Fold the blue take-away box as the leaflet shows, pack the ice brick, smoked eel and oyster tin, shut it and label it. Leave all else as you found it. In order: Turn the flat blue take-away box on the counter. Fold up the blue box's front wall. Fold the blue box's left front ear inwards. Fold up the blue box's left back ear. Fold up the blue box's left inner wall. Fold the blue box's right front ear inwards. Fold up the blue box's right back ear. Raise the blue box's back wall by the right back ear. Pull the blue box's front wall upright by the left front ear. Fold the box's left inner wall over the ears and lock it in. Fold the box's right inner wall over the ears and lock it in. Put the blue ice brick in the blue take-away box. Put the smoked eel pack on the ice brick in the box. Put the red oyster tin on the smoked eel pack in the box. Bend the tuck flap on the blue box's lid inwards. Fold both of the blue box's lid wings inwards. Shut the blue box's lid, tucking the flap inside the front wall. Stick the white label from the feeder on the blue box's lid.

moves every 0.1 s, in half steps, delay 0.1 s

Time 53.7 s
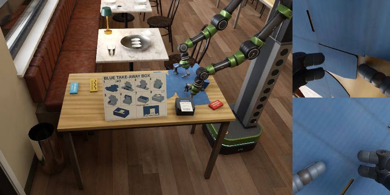C540 R578792666472595487423486562043t500470629i512530630m488530631e649692710 L583790604464583543500547411044t500531629i512470630m488470630e678696611

L498496525497500499500
L497488519495498498500
L496478517493498499500t500497500
L496468515490496498500
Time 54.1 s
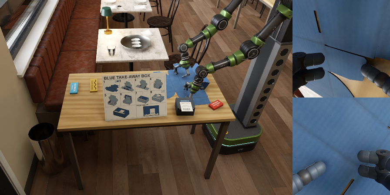C540 R578792666472595487423486562043t500470629i512530630m488530631e649692710 L583789607465584541501544410049t500536630i512470630m488470630e678697612

L495460519488496499500t500493499
L493456525488496499500t500492499
L493456534488496499500t500491499
Rt500482506 L490458542490496498500t500490498
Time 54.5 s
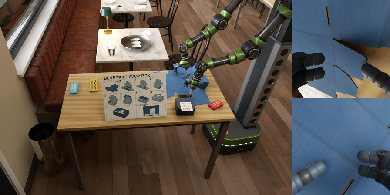C540 R578792666472595487423486562043t500470629i512530630m488530631e649692710 L582783608465587534504538407049t500536630i512470630m488470630e682699615

L489464551t500490498
L488472562500500500500t500490498
L488484568507502501500
L489494566512504501500
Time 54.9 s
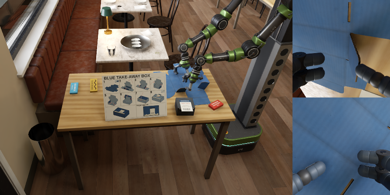C540 R578792666472595487423486562043t500470629i512530630m488530631e649691710 L580776616464589530506534406039t500526628i512470630m488470630e683699618

L490506561516506502500t500501502
L489514555519506503500t500503502
L486522552524508505500t500504502
L489538551531510506500t500504501
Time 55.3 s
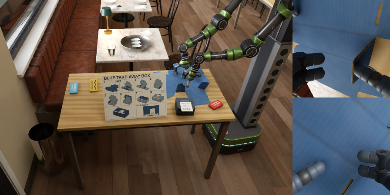C540 R578792666472595487423486562043t500469629i512530630m488530631e649692710 L579776626464585538502542409039t500526629i512470630m488470630e681699620

L491552543536512506500t500504501
L494560531533512505500t500504501
L497556519526508504500t500504501
L500542509
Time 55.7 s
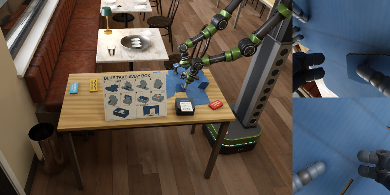C540 R578792666472595487423486562043t500469629i512530630m488530631e649692710 L577784634465576555495558418043t500530630i512470630m488470630e676696619

L503514501501500502500
L504474494487496499500t500504501
L506444473476492495500t500505502
L510428439466488493500
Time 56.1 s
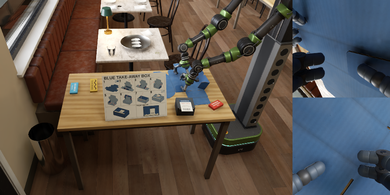C540 R578792666472595487423486562043t500469629i512530630m488530631e649691710 L577786633465575555495558418044t500531630i512470630m488470630e674695619

Rt500483506 L513438425469488494500
L509462441479492496500t500499500
Rt500484506 L504482470t500498499
hold
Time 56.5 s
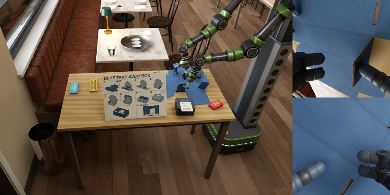C540 R578792666472595487423486562043t500469629i512530630m488530631e649692710 L579776623464584541501544410046t500533630i512470630m488470630e682699619

hold
hold
L523512462
L544522422501500502500
L563530389
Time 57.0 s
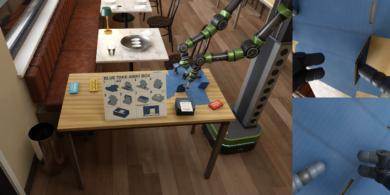C540 R578792666472595487423486562043t500469629i512530630m488530631e649692710 L579776621464584540501544410045t500532629i512470630m488470630e682699618

L567530379502500504500
Rt500484507 L568530376502502504500
L569532378502502504500
L569532378502502504500
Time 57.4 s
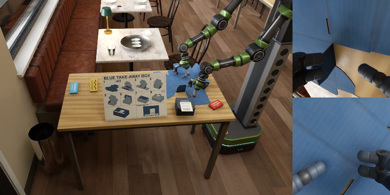C540 R578792666472595487423486562043t500470629i512530630m488530631e649692710 L590781602463583541500545410044t500532629i512470630m488470630e691703613

L564534387502500504500
L546538421
L523542464
L504532505
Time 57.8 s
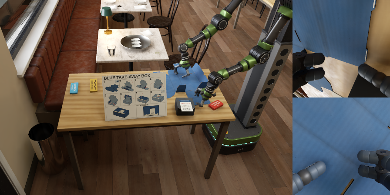C540 R578792666472595487423486562042t500470629i512530630m488530631e649692710 L600787583462582543499546411044t500532629i512470630m488470630e696704608

Rt500482506 L496518526
L493504534
L495500533
L497492523
